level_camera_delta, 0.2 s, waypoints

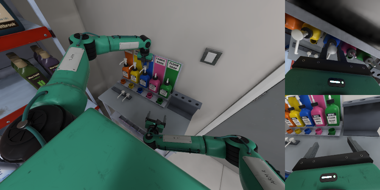R 103 626 343, 29 29 91, 95 0 -31, 100. L 23 483 722, 5 99 13, 94 -1 -34, 30. Base. Camera 733, 0 76 65, 100 0 0

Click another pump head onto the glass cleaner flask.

R500500500 L501514499499500500491 B500500500
